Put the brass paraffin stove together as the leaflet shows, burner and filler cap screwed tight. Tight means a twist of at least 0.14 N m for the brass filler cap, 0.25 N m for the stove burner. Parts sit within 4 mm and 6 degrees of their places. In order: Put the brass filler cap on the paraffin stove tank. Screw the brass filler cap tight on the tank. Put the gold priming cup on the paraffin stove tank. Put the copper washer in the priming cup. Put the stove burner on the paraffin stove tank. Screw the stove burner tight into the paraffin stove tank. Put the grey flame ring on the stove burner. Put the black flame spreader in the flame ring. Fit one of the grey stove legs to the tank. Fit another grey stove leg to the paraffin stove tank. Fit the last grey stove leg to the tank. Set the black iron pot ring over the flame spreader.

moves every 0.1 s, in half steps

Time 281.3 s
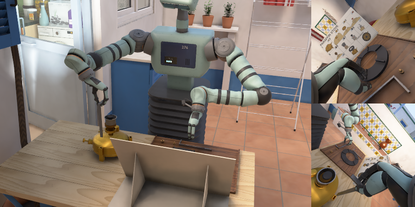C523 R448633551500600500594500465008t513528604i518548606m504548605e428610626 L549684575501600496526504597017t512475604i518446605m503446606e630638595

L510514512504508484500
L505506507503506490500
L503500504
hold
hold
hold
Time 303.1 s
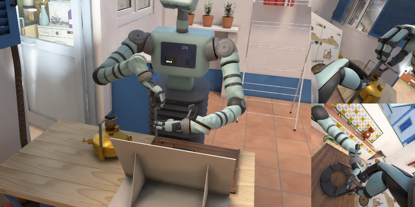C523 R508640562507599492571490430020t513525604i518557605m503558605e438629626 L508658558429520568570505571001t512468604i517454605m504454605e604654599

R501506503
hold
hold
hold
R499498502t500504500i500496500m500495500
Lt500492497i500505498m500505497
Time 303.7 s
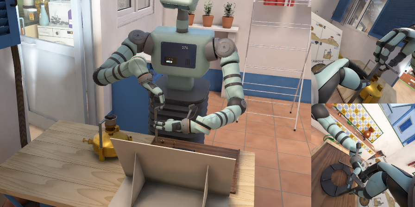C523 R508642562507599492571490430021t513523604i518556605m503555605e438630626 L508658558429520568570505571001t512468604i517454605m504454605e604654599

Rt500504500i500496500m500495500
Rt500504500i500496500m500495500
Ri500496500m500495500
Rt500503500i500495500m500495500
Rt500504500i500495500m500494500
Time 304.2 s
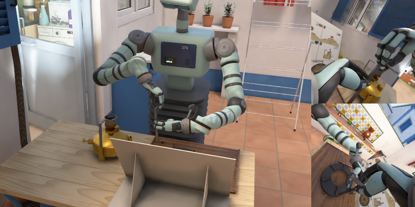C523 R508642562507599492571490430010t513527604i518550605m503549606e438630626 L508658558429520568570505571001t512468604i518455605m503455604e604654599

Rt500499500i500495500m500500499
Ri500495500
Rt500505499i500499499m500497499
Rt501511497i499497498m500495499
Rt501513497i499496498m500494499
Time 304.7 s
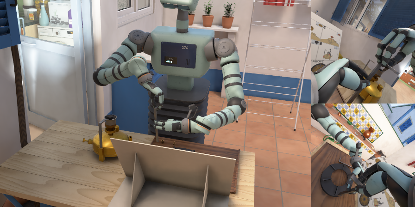C523 R508642562507599492571490430008t513527605i518548605m503548606e438630626 L508658558429520568570505571001t512468604i518455605m503455604e604654599

hold
hold
Ri500494498
Lt500493498i500503499m500503499
Lt500498500i500501500m500501500
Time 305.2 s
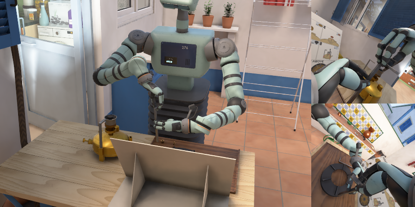C523 R508642562507599492571490430007t513527605i518548605m503547606e438630626 L508658558429520568570505571001t512468604i518454605m503455605e604654599

Lt500501500i500499500m500499500
Lt500501500i500499500
Lt500502500i500498500m500498500
Lt500502500i500497500m500497500
Lt500505500i500494500m500494500
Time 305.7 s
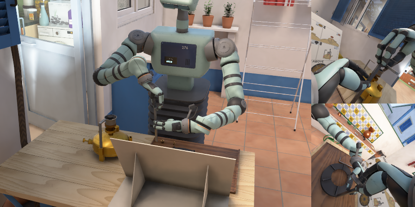C523 R508642562507599492571490430007t513527605i518548605m503547606e438630626 L508658558429520568570505571007t512471605i518451605m503452605e604654599

Lt501505500m500494500
Li500496500
Lm500497500
hold
Li500499500
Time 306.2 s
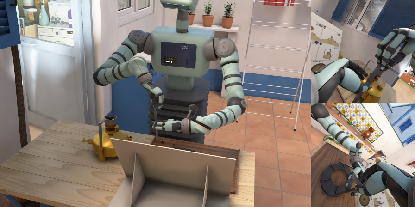C523 R508642562507599492571490430007t513527605i518548605m503547606e438630626 L508658558429520568570505571017t513476605i518447605m503446605e604654599

Rt500510497i500495498m501494497 L502496501
L510494494
L522492482
L536488469
R497496501500502500500 L544484461
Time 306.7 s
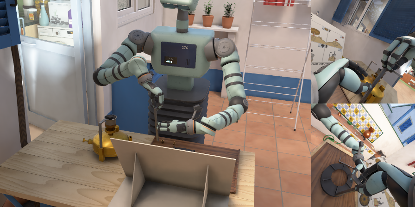C523 R508642562507599492571490430007t513527605i518548605m504547606e438630626 L514656552429520568570505571017t513476605i518446605m503446605e605652597

R487494496500506500500 L538486468
R472492488500510500500 L527490478
R452490476500520500500 L512492490
R432486466499528502500 L503494499
R419484460499532502500
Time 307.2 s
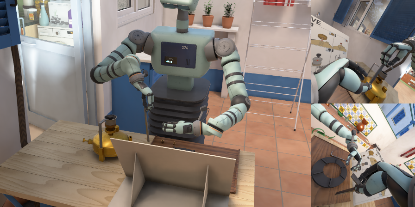C523 R495640555505600491557490419007t513527605i518548605m504547606e435628628 L518655547429520568570505571017t513476605i518446605m503446605e607649595

R413484455499534502500e486488506
R411482454499536502500
R411482454499536502500
R412484452501536503500
R412484452502536501500
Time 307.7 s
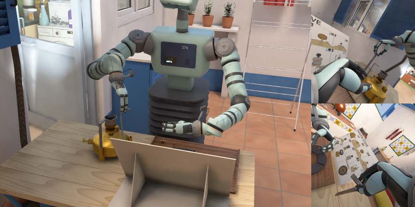C523 R470637542501600492527492404007t513527605i518548605m504547606e431623629 L518655547429520568570505571017t513476605i518446605m503446605e607649595

R412484452500536500500
R410484455500536500500
R414484471502536501500
R419486493502536501500
R425490525502536501500
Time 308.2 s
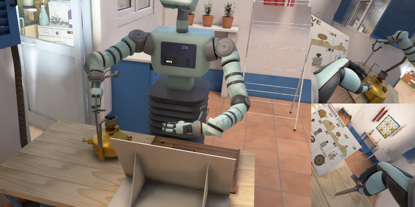C523 R446634535500600494494494400007t513527605i518548605m504547606e429616627 L518655547429520568570505571017t513476605i518446605m503446605e607649595

R430494555503536499500
R435494573503536499500
R438496581503536499500
R441496582503536499500
R449496584504536500500
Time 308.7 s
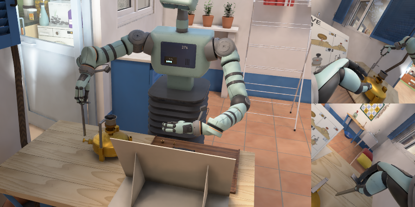C523 R429633555499600495460495408007t513527605i518548605m504547606e417616643 L518655548429520568570505571017t513476605i518446605m503446605e607649595

R472496582504534500500e471494553
R500494580504534500500
R534492580505536498500
R557492578505536498500
R564492570505532498500
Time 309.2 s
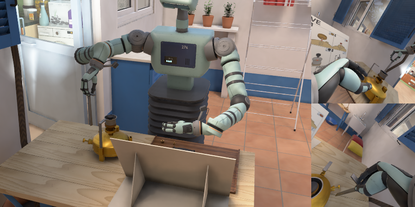C523 R435632577499600498432498426007t513527605i518548605m504547606e410611654 L518655548429520568570505571017t513476605i518446605m503446605e607649595

R559496561505528498500
R543502544503520499500
R525504526503510499500
R512502512
R504498504503502499500
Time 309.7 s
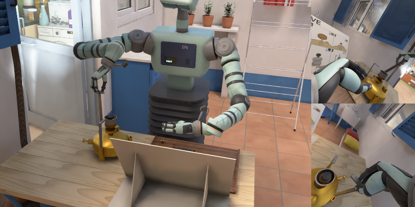C523 R442633584500600499424500435007t513527605i518548605m504547606e409604653 L518655547429520568570505571017t513476605i518446605m503446605e607649595

hold
hold
hold
hold
hold
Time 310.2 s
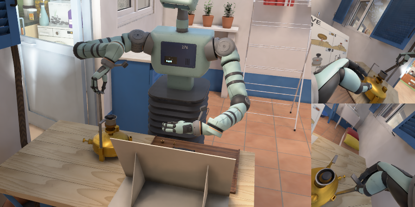C523 R442633584500600500423500436007t513527605i518548605m504547606e410604653 L518655547429520568570505571017t513476605i518446605m503446605e607649595

L504498502
Rt500509497i499496499m500493496
hold
hold
R500496504500498500500
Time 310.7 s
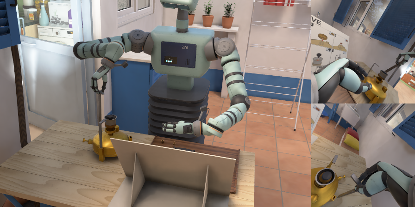C523 R442633584500600500423500436007t514527605i517548605m503546605e410604653 L519655547429520568570505571017t513476605i518446605m503446605e607649595

R498496508
R496496512500496500500
R496496513500494500500
R495496511
R496498507500498500500
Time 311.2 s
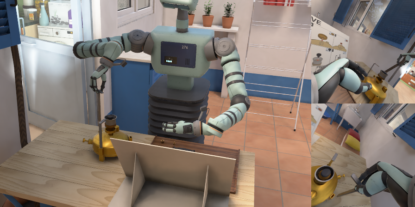C523 R441633587500600500426500433007t514527605i517548605m503546605e408604656 L519655547429520568570505571017t513476605i518446605m503446605e607649595

R500496504t498510497m501495497
hold
hold
hold
hold
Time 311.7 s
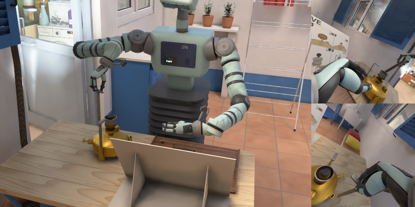C523 R441633587500600500426500433007t513527604i517548605m504547605e408604657 L519655547429520568570505571017t513476605i518446605m503446605e607649595

hold
hold
R503496499
R505496498
R506498496
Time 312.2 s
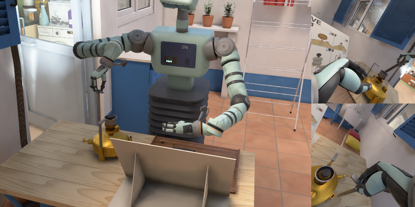C523 R441633586500600500426500433007t513527604i517548605m504547605e408604656 L519655547429520568570505571017t513476605i518446605m503446605e607649595

R507498495
R507496495
R506496496
hold
hold
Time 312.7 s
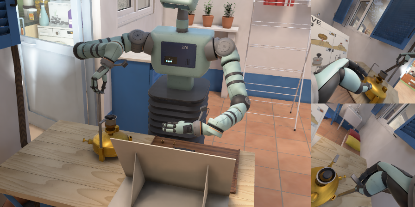C523 R442634585500600500426500433007t513527604i517548605m504547605e409604654 L519655547429520568570505571017t513476605i518446605m503446605e607649595

hold
hold
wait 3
R503506504e503518499
R503516504
R501524503
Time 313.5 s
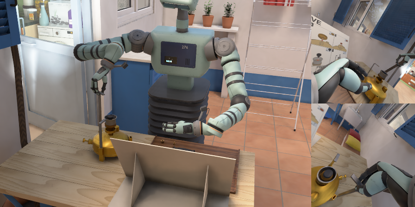C523 R442636585500600500426500433007t513527604i517548605m504547605e409607655 L519655547429520568570505571017t513476605i518446605m503446605e607649595

R502530501
R504532502
R503530504
R503522504
R503514504
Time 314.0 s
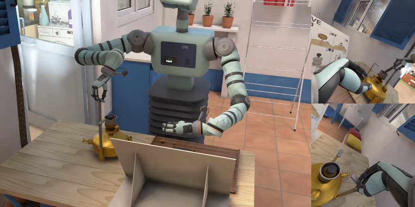C523 R442644585500600500426500433007t513527604i517548605m504547605e410613656 L519655547429520568570505571017t513476605i518446605m503446605e607649595

R502510501
R502508501
R501502503
R501498503
hold
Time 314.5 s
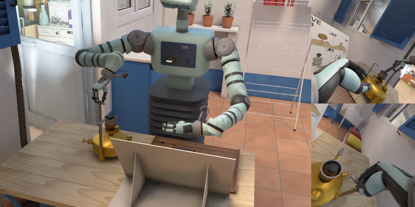C523 R442647585500600500426500433007t513527604i517548605m504547605e410614657 L519655547429520568570505571017t513476605i518446605m503446605e607649595

hold
hold
R502498501
hold
R501498503
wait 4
R502498501
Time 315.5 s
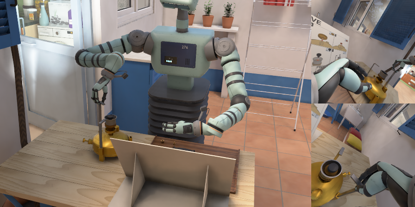C523 R442647585500600500426500433007t513527604i517548605m504547605e410615657 L519655547429520568570505571017t513476605i518446605m503446605e607649595

R504504502
R503508504
R501508503
R501508503t500509497
R502508501
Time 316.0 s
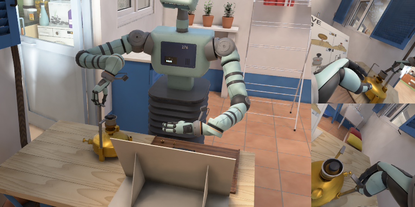C523 R442650585500600500426500433007t513527604i517548605m504547605e411616657 L519655547429520568570505571017t513476605i518446605m503446605e607649595

R502506501
R502506501
R501508503
R501508503
R501508503
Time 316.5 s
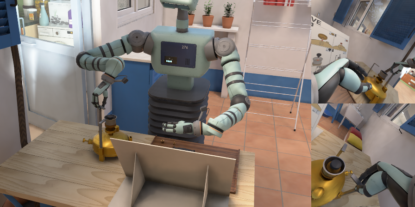C523 R442653585500600500426500433007t513527604i517548605m504547605e411618658 L519655547429520568570505571017t513476605i518446605m503446605e607649595

R501506503
R504506502
R504504502
R501502503
R501500503
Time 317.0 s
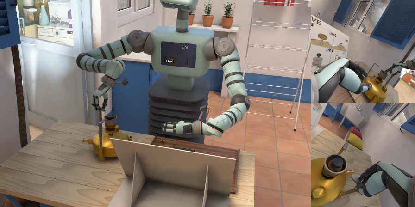C523 R442655585500600500426500433007t513527604i517548605m504547605e411620658 L519655547429520568570505571017t513476605i518446605m503446605e607649595

hold
hold
Rt500508498m500496498 L504498500496502500500
Rt500503499i500499499m500498499 L510502498490502497500
R502494501t500499500i500501500m500501500 L515506496483504494500
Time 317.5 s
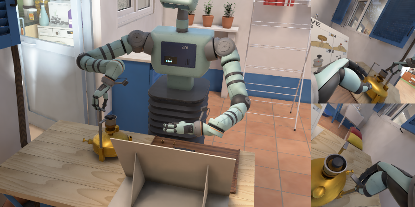C523 R442655585500600500426500433008t513526604i517548605m504547605e411620658 L520656547431525568571508570017t513476605i518446605m503446605e607648595

R502490501t500499500m500501500 L521508495475506492500
R502478501t500498500i500502500m500502500e500498496 L526510493470508492500
R501466503t500498500i500503500m500502500 L527514491469508491500
R501458503t500495500i500507500m500507500 L527514491470508489500
R502454501i500507500m500508500 L526514493468510488500
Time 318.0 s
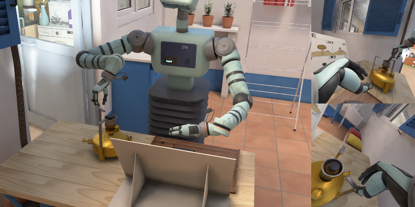C523 R442648585500600500426500433018t513522605i517554605m504552605e411617657 L527661544439549562577520560017t513476605i518446605m503446605e609646593

R502458501t500498500m500507500 L526514493468512488500
R501468503t500499500 L527514491470512489500
R501482503 L529514492470512489500
L529514492470512489500
L527514491470512489500
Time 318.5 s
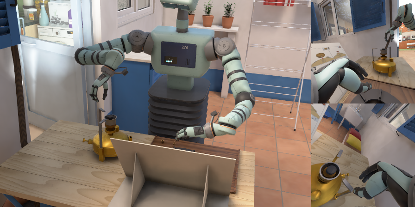C523 R442643585500600500426500433024t513521605i517557605m504558605e410612656 L534667541451571550585528544017t513476605i518446605m503446605e611644591

L526514493470514488500
L528514494470516488500
L529514492470516488500
L527514491470516488500
L528516494470516488500
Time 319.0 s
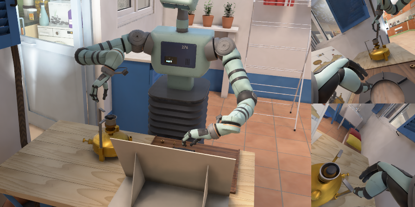C523 R442643585500600500426500433024t513521605i517557605m504558605e410612656 L542672537466588534593528522017t513476605i518446605m503446605e612642590

L528516494472516488500
L529516492473518487500
L529516492473518487500
L526516493475518488500
L526518493475520488500
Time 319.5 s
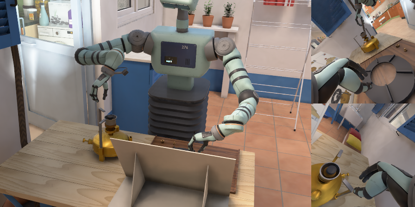C523 R442643585500600500426500433024t513521605i517557605m504558605e410612656 L550678534481597514598520500017t513476605i518446605m503446605e614641590

L528520494475520488500
L528520494476520486500
L526520493476522486500
L526518493478520487500
L522516495481518488500
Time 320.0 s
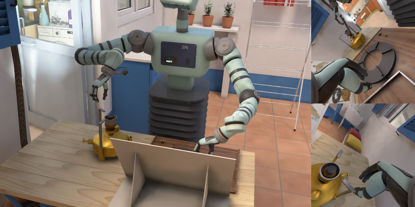C523 R442643585500600500426500433024t513521605i517557605m504558605e410612656 L558685531493600495597505478017t513476605i518446605m503446605e615640590

L517512497487514491500
L513506497490510493500
hold
hold
hold
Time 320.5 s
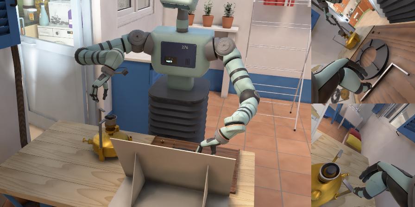C523 R442643585500600500426500433024t513521605i517557605m504558605e410612656 L560686530497599489596500471017t513476605i518446605m503446605e615640590

L503510499
L505524494
L504532493
L502536496
L503530499
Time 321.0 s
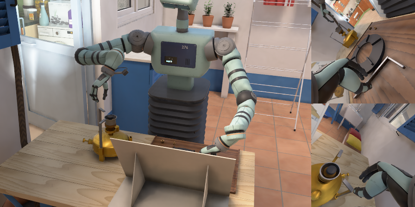C523 R442643585500600500426500433024t513521605i517557605m504558605e410612656 L560695528497599490596500472017t513476605i518446605m503446605e612641590

L502522501
L501514503
L501506503
hold
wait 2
Lt500494500i500505500m500504500
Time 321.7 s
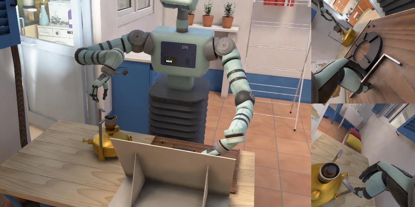C523 R442643585500600500426500433024t513521605i517557605m504558605e410612656 L561697528497599489596500472017t513476605i518446605m503446605e610642590

hold
Lt500494500i500505500m500504501
Lt500494500i500506500m500505501
Lt500494500i500506500m500505500
Lt500494500i500507500m500506500
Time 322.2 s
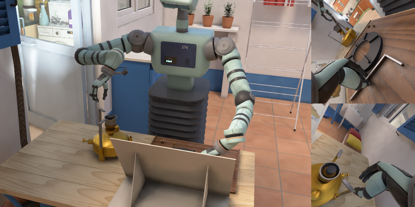C523 R442643585500600500426500433024t513521605i517557605m504558605e410612656 L560697528497599489596500472003t513468605i518452606m503452606e610642590

Lt500498499i500504499m500503499
Lt501494497i499505497
Lt501489496i499506497m501503498
Lt501488495i499506497
Lt501489496
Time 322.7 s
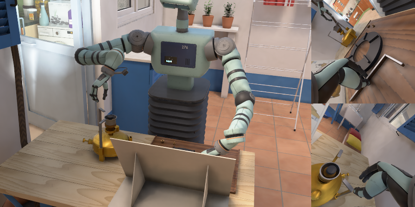C523 R442643585500600500426500433024t513521605i517557605m504558605e410612656 L561697528497599489596500472001t513467605i518453605m504453606e610642590

hold
Lm500504498
hold
hold
R512492495499500497500t500497500i500503500m500503500 L501492503
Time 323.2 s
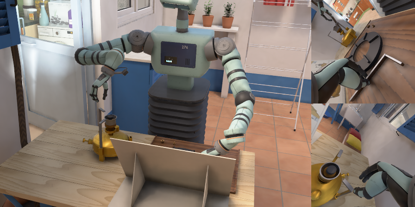C523 R443643585500600500426500433024t513521605i517557605m504558605e410612656 L561697528497599489596500472001t513466604i518453605m504453606e610642590

R524486487498500495500 L501482503
R543478477498500490500 L499464502500498500500
R559470467495500487500 L499448502500496500500
R571466460495500484500e533496434 L496440504501490498500
R578464456497500483500e540498428 L489440508502484496500
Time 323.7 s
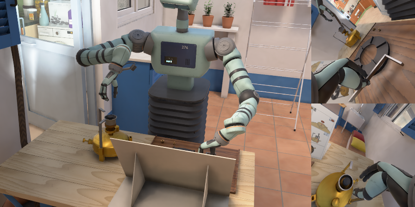C523 R458637576512599497426507433029t513518604i518560605m503560605e415610644 L560686529499599489597499477000t513466604i518453605m504454605e615640590

R580464455498498481500 L484452510504476497500
R580464455498498481500 L479464510504468496500
R580468455500496482500 L476470513505466494500
R581472453501494485500e558498437 L478470513504466493500
R583474454501494485500e565502441 L478470513503466495500
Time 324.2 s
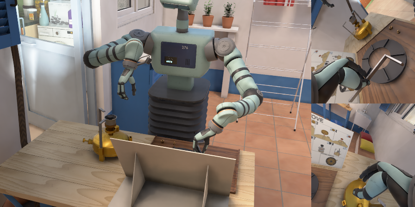C523 R480629562527596499431519431029t513518604i518560605m503560605e428607625 L554677531508600494599493507000t513466604i518453605m504454605e619639590

R583476454503494486500e567500446 L477472511504466496500
R578478456502494487500e567498451 L477472511505466494500
R568482462501494489500e563500460 L478472513505466494500
R549484473501494494500e547500472 L478470513504466496500
R530488484500496496500 L478470513504466496500
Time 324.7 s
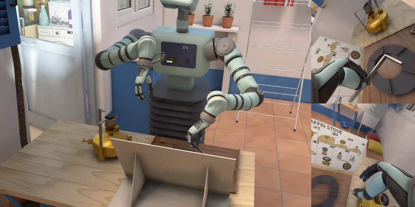C523 R498624551535593504437527428029t513518604i518560605m503560605e444605613 L548671534514599501591487538000t513466604i518453605m504454605e619636588

R514494494 L479472512503466499500
L479472512501468503500
L481474511500470509500
L484474510497470514500
L486476511494470517500
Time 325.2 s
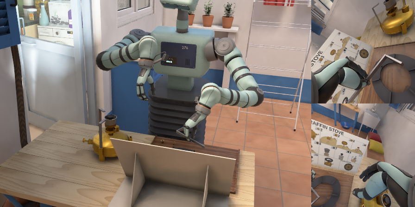C523 R499624550536593504437528427029t513518604i518560605m503560605e446605612 L543664537505600504576493564000t513466604i518453605m504454605e619636588

L486476511494470517500e499520515
L487476509496470518500
L487478509496470518500
L486478511494470517500
L486478511494470517500
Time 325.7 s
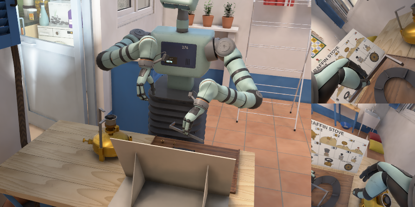C523 R499624550536593504437528427029t513518604i518560605m503560605e446605612 L539659539488599498555508583000t513466604i518453605m504454605e619641592

L486476511493470519500
L486476511493470519500
L486478511494472517500
L486478511494470517500
L485478513494470517500
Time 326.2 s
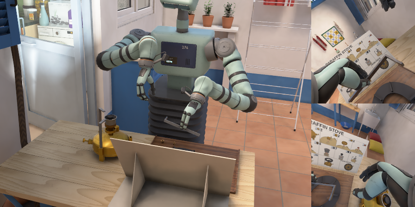C523 R499624550536593504437528427029t513518604i518560605m503560605e446605612 L535653541473595487526520594000t513466604i518453605m504454605e615647596

L483478512494472517500
L483482512495472520500
L482486513494474521500
L482492513491474522500
L482496513490476524500
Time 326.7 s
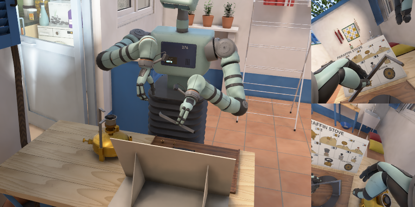C523 R499624550536593504437528427029t513518604i518560605m503560605e446605612 L530650543460587473497528596000t513466604i518453605m504454605e607655602

L479498514490478524500
L478500513490478524500
L478500513491478527500
L479500514491478527500
L479500514489478526500e475518528
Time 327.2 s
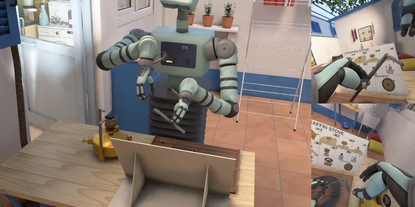C523 R499624550536593504437528427029t513518604i518560605m503560605e446605612 L523650546447573456469532590000t513466604i518453605m504454605e599663612

L479500514489478526500e476516526
L479500514489480526500e476514526
L479500514488480528500e479508519
L479502514487480527500e484504510
L478500513487482527500e478504513
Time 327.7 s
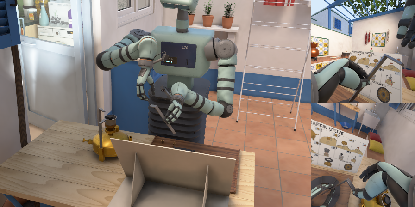C523 R499624550536593504437528427029t513518604i518560605m503560605e446605612 L517650549441553438445530578000t513466604i518453605m504453605e594666618

L478498513489484526500e471506519
L482500513491484522500e471506519
L487500509492488516500e475504514
L490498506495492511500e484502510
hold
